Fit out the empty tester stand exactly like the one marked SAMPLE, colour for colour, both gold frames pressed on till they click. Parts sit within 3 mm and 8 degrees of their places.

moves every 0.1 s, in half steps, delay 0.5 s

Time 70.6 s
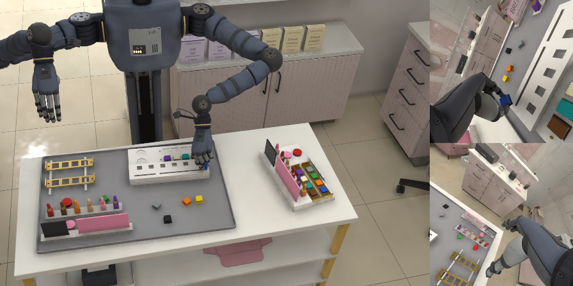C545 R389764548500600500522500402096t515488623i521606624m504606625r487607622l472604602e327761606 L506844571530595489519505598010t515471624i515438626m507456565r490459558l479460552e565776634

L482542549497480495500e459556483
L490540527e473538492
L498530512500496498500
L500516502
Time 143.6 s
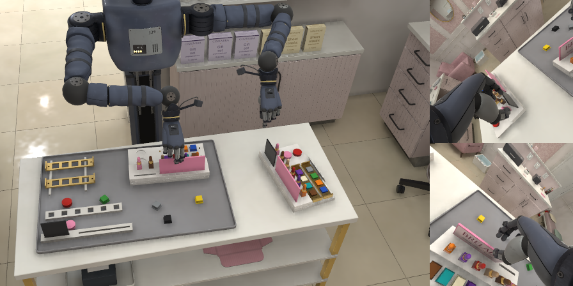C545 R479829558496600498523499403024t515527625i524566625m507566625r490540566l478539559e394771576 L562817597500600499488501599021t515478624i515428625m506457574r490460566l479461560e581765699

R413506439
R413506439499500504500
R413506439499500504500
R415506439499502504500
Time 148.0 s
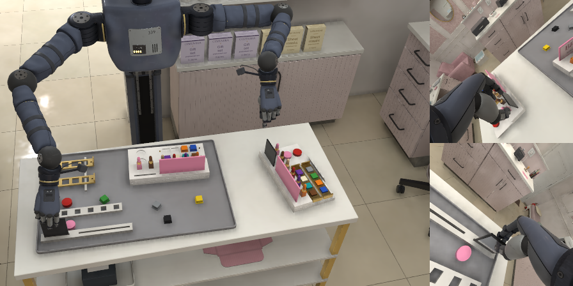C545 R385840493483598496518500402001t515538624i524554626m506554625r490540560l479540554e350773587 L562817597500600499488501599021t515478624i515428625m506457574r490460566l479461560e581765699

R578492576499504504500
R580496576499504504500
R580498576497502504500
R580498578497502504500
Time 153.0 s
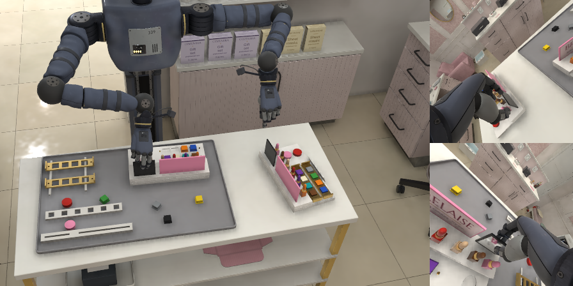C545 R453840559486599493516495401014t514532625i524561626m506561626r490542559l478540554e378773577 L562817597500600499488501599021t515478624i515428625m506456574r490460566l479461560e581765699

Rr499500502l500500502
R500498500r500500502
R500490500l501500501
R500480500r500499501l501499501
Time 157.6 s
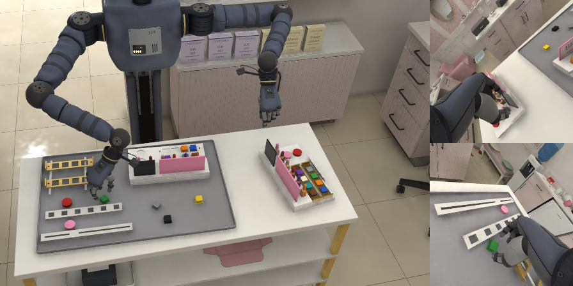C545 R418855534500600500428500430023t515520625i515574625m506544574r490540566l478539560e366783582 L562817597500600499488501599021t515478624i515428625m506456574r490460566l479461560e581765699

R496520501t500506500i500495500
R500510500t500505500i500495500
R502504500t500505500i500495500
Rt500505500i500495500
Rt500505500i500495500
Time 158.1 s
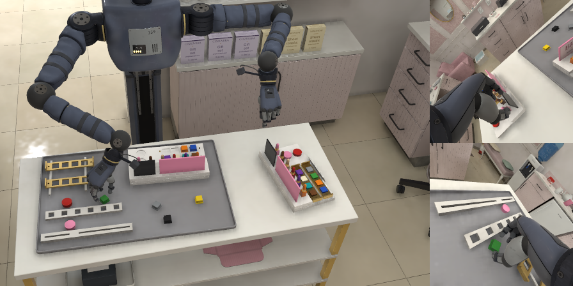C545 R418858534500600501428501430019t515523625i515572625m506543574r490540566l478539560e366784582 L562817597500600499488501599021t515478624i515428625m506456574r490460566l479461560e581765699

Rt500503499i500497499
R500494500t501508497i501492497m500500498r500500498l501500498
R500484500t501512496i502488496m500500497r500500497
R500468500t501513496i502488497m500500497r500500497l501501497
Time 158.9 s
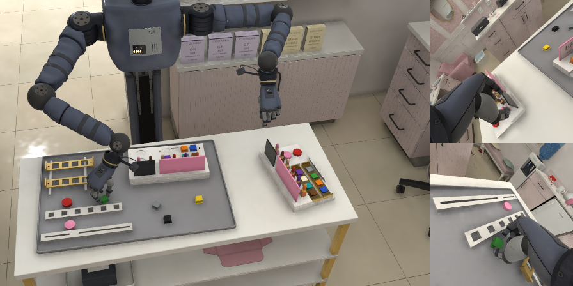C545 R418858534500600501428501430009t515530624i516565625m506544573r490540565l479539558e366784582 L562817597500600499488501599021t515478624i515428625m506456574r490460566l479461560e581765699

R544416546497480504500
R557434559499474506500m500500497r500501497l500501498
R568450567499470506500e533466487
R574470575499468504500m500500497r500501498l500501498e550452484
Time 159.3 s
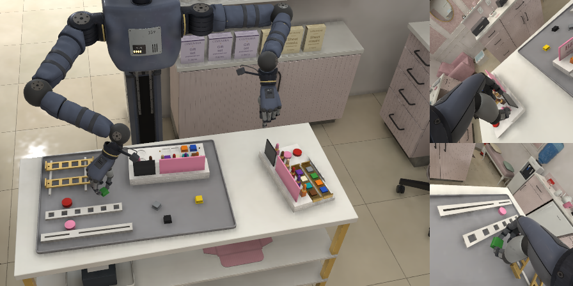C545 R420844536500600500432500427008t515531624i516565625m506544569r490540561l479540555e363777581 L562817597500600499488501599021t515478624i515428625m506456574r490460566l479461560e581765699

R576484577499468504500e561452482
R577492579499468506500m500501498r500501499l500501499e572456486
R577496579499470506500e578464490
R577498579499470504500e587464496
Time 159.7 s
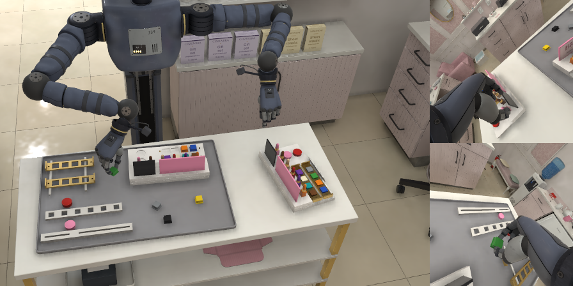C545 R431829548497600498446496416008t515531624i516565625m506544566r490541558l478541553e367770579 L562817597500600499488501599021t515478624i515428625m506456574r490460566l479461560e581765699

R575500579499468504500t502511497r499501499e588466500
R575504579497468505500e593482505
R575512579497468505500
R572526576499470504500
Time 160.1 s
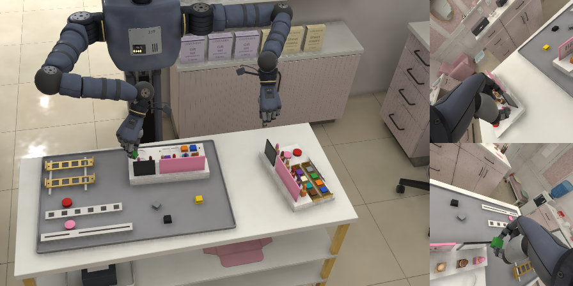C545 R448827565494600495468493406009t515531624i516565625m506545563r490542557l478542551e382760576 L562817597500600499488501599021t515478624i515428625m506456574r490460566l479461560e581765699

R569540570499470504500
R559562559499472504500e564570515 Le500498500
R545578548500478502500e538610514
R528584532500484500500e515616515
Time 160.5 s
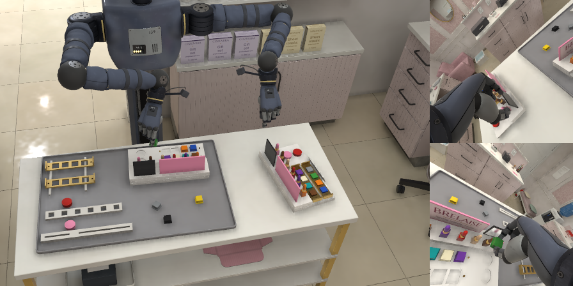C545 R464828582491599491491490401009t516531624i516565625m506545563r490543556l478542551e403757577 L562817597500600499488501599021t515478624i515428625m506456574r490460566l479461560e581765699

R513578515498490500500e499600516
R505558505e489580514
R500536502500498500500e485558511
R498518500e489530506
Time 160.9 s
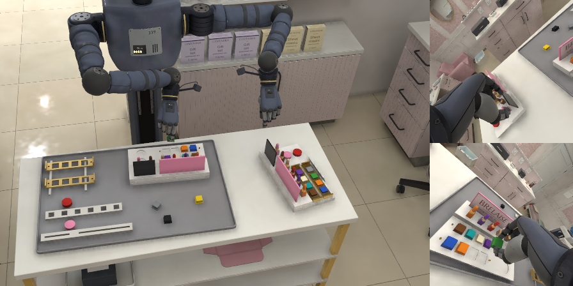C545 R477840595490599489511490401009t516531624i516565625m506545563r489543556l478542551e417771581 L562817597500600499488501599021t515478624i515428625m506456574r490460566l479461560e581765699

hold
hold
hold
R497502504496500499500e501512504
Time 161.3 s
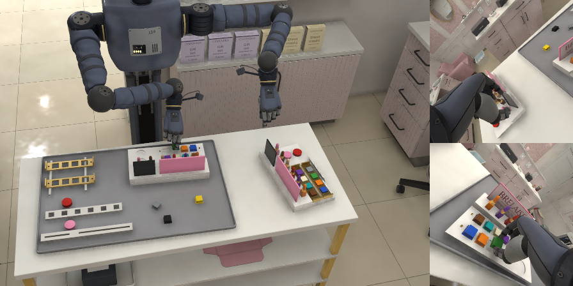C545 R479853597490599488516490402009t516531624i516565625m506545563r489543556l478542551e416788584 L562817597500600499488501599021t515478624i515428625m506456574r490460566l479461560e581765699

R497506505494500499500e501520506
R497508504e498522508
R500508502e494520507
R502506502e496520507
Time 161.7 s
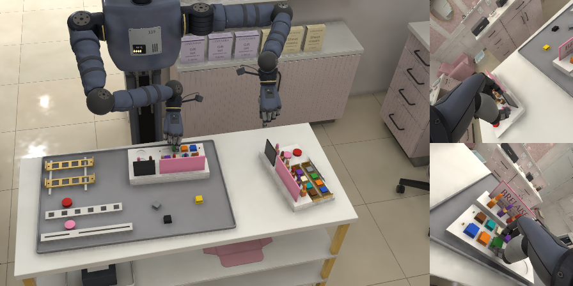C545 R479854597490599488516490402009t516531624i516565625m506545563r489543556l478542551e415789584 L562817597500600499488501599021t515478624i515428625m506456574r490460566l479461560e581764699

Re497516505
R500502500505500495500e489498496
R496504497513500488500e479480485
R495504495517498487500
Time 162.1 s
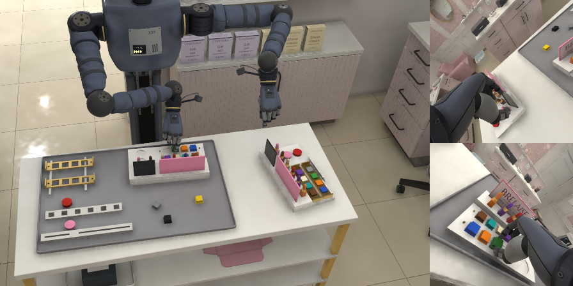C545 R479855597491598485516487402009t516531624i516565625m506545563r489543556l478542551e414793585 L562817597500600499488501599021t515478624i515428625m506456574r490460566l479461560e581765699

R495504495519498490500
R497502495511500494500
hold
hold
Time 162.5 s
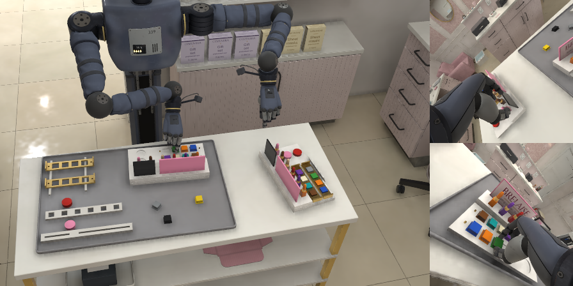C545 R479856598495599489516490402009t515531624i516565625m506545563r489543556l478542551e412793584 L562817597500600499488501599021t515478624i515428625m506456574r490460566l479461560e581765699

Rt501509498i501490497
R500498500t500503499i500497499
Rt500499500i500501500
R500496500t500498500i500502500
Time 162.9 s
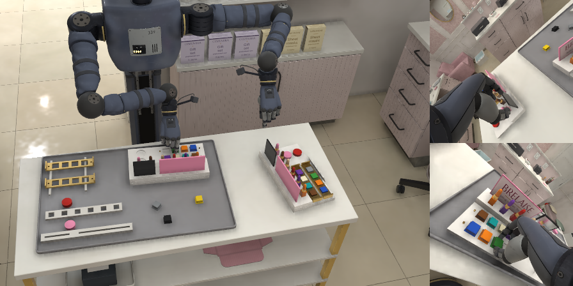C545 R479857597500600498516498401009t516531624i516565625m506545563r489543556l478542551e407793583 L561817597500600499488501599021t515478624i515428625m506456574r490460566l479461560e581765699

R500490500t500497500i500503500
R500480500t500496500i500504500
R498464498500502500500t500492500i500506500m500499505r500499502l501498502
R497446493500504500500m500498507r500498506l500499502e504460489
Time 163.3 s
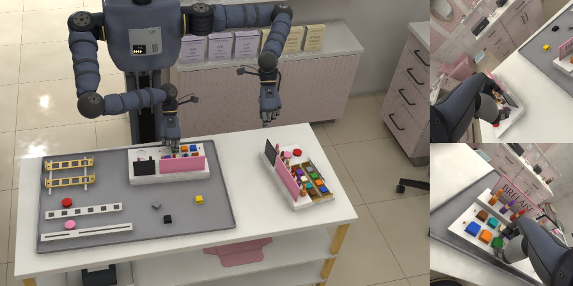C545 R479857597499600498516498401010t515530624i516566625m506545563r489543556l478542551e407793583 L562817597500600499488501599021t515478624i515428625m506456574r490460566l479461560e581765699

R494428478500508500500m500498507r501498506l501498505e500436482
R494416462500514500500i499501500m500500506r500500502l500500504e490436481
R488420438502520500500i499500500m500501504r500500502l500500502
R484436419502524500500r500500502l500500502
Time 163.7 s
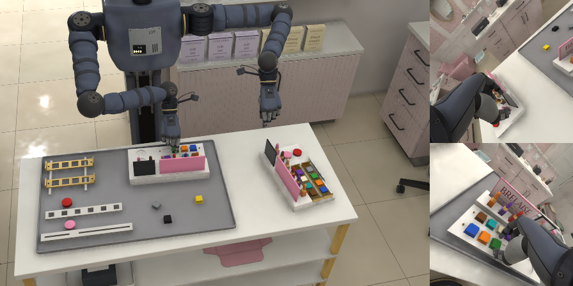C545 R479852597500600498516498401018t515525624i516571625m506544564r490542557l478541552e407790582 L562817597500600499488501599021t515478624i515428625m506456574r490460566l479461560e581765699

R481456404500528500500
R481472396500530498500m500500501r500500502
R479486394500530498500r500500502l500500501
R479496394500528500500r500500502
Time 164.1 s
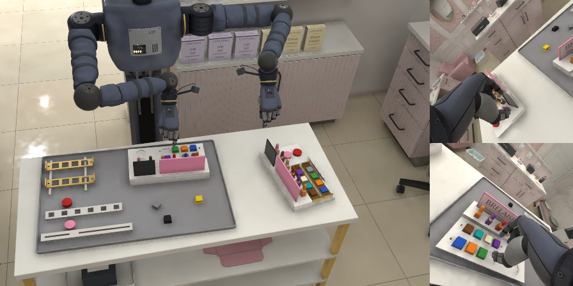C545 R477836589500600498506498400023t515521624i515573625m506543573r490541562l478540556e404778578 L562817597500600499488501599021t515478624i515428625m506456574r490460566l479461560e581765699

R479506394500528500500l501500501
R481512394498530500500
R480526398498530500500
R483542405500528500500l500499501e517526506
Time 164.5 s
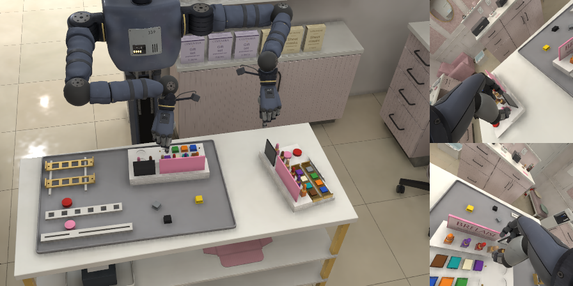C545 R473829567500600499484499401023t515520624i515574625m506543574r490540565l478540558e398773577 L562817597500600499488501599021t515478624i515428625m506456574r490460566l479461560e581765699

R485562417500524500500e523538509
R487578434498520500500
R492584460498514500500
R496578479498510500500
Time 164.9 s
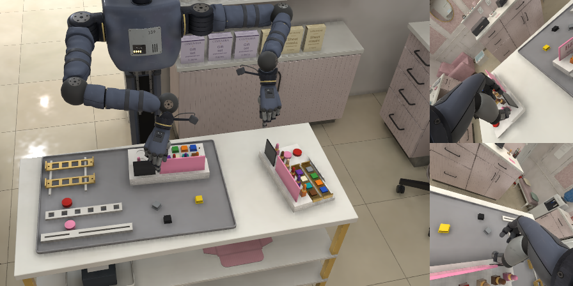C545 R469832544500600499463499407023t515520624i515574625m506543574r490540566l479540559e398773577 L562817597500600499488501599021t515478624i515428625m506456574r490460566l479461560e581765699

R500558492
R502538500
R502518502
R500506502
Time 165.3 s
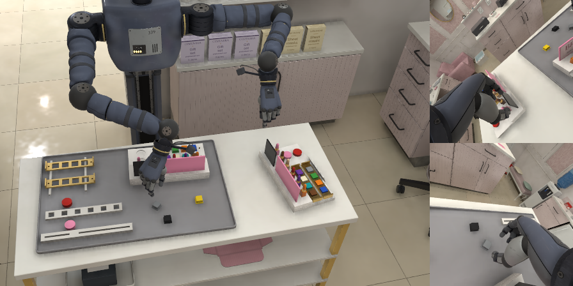C545 R466847530500600500449500414023t515520624i515574625m506543574r490540566l479539560e404781579 L562817597500600499488501599021t515478624i515428625m506456574r490460566l479461560e581765699

hold
hold
R500512500t500505500i500495500
R500522500500502500500
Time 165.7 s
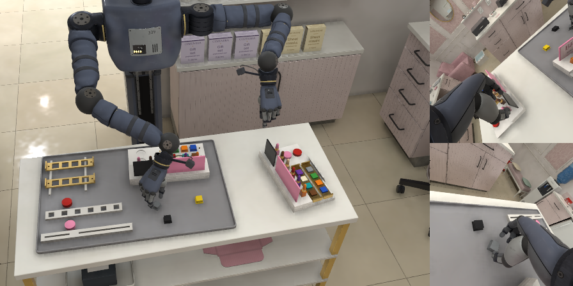C545 R466856529500600500448500415023t515520624i515574625m506543574r490540566l479539560e407786581 L562817597500600499488501599021t515478624i515428625m506456574r490460566l479461560e581765699

R500522502i500495500
R500512502t500504500i500495500
Rt500504500i500495500
R500500500i500494500
Rt499504500i500494500
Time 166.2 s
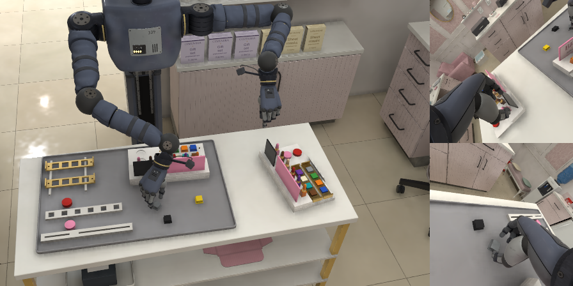C545 R466858529500600500447499415019t515523624i515571625m506543574r490540566l479539560e407787581 L562817597500600499488501599021t515478624i515428625m506456574r490460566l479461560e581765699

Rt499501499i500497499
R500494500t500507498i501494498m500500499r500500499l500501499
R500484500t502512497i502489496m500500497r500500497l501500497
R500468502500498500500t502514496i502488496l501500497
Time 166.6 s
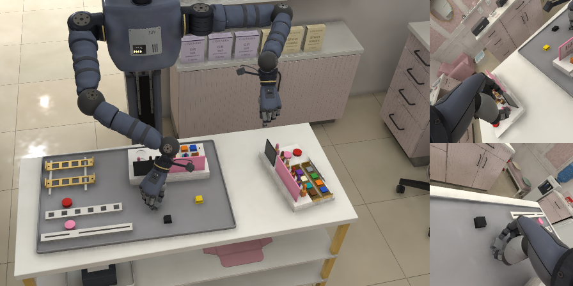C545 R466860529500600499447499415012t516528624i515565626m506543574r490540566l479539560e408788581 L562817597500600499488501599021t515478624i515428625m506456574r490460566l479461560e581765699

R501450506500496500500m500500497r500500497l501501497
R500426512500494500500m500500497r500500497l501500497
R501408525500490502500t501512497m500500497r500500497l500500498
R503406546499484504500m500500497r500500497l500500498
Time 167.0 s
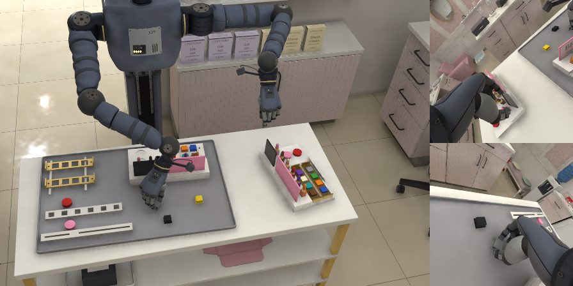C545 R466859529500600499447499415010t515528624i515563625m506544574r490540565l478539559e408787581 L562817597500600499488501599021t515478624i515428625m506456574r490460566l479461560e581765699

R505414566497478505500e469460490
R506432587497474505500m500500497r500501497l500501498e469474493
R508452600499472506500e478478496
R506472608499470506500m500500497l500501498
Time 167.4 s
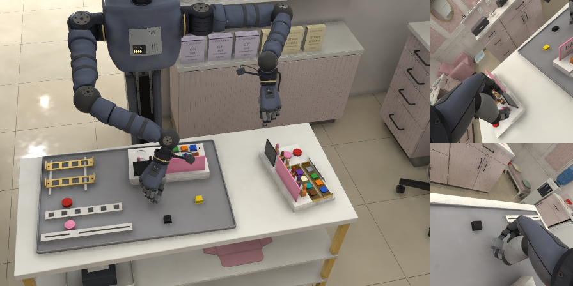C545 R466846531500600499450499413009t516529624i515563625m506544570r490540561l479539555e403779578 L562817597500600499488501599021t515478624i515428625m506456574r490460566l479461560e581765699

R507486612497470505500r499501499e502474498
R509498614496468507500e515468499
R509508614498468508500m500501498r500501499l500501499e526478501
R508524610498470508500e540480504
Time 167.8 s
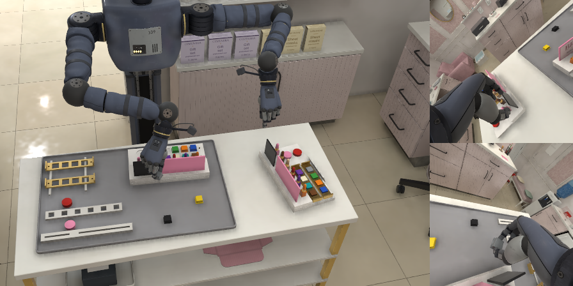C545 R467830546497600496465495406009t515529624i515563625m507544566r490541558l479540553e397772577 L562817597500600499488501599021t515478624i515428625m506456574r490460566l479461560e581765699

R507542604497472505500e551494509
R506564589497474505500e549526510
R505580573499476504500e544546513
R502584547501484504500e531546510
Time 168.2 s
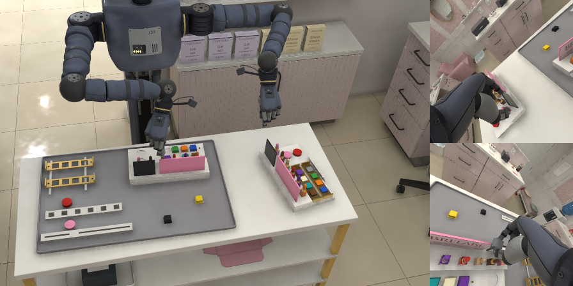C545 R469827570494599492488491401009t515529624i515563625m507544564r490542557l478541551e399767576 L562817597500600500488500599021t515478624i515428625m506456574r490460566l479461560e581765699

R501578525502490502500e518546510
R500560510
R499540504500498500500
R500518500
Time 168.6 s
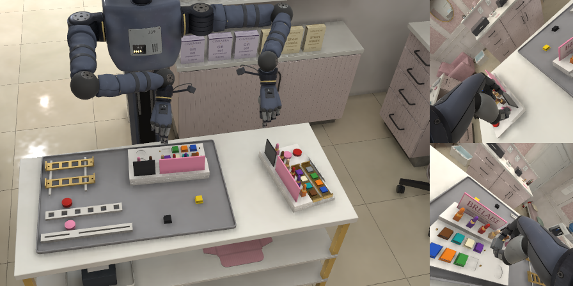C545 R470838590491599488509488401010t515529624i515563625m507545562r490542556l478542551e409771578 L562817597500600499488501599021t515478624i515428625m506456574r490460566l479461560e581765699

R500504500
hold
hold
R498506500500500498500
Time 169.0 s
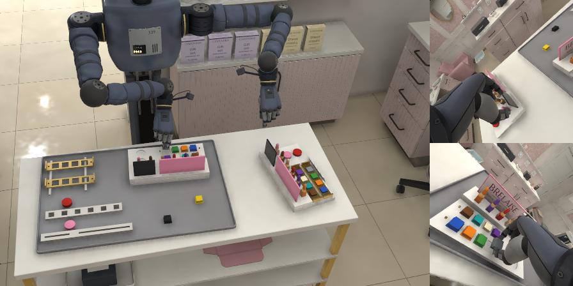C545 R470853595491599488515489402010t515529624i515563625m507545562r490542556l478542551e412778580 L562817597500600499488501599021t515478624i515428625m506456574r490460566l479461560e581765699

R498514502501500496500
R501512504
R503504505500500498500
R500502500506500493500
R496504497513500488500
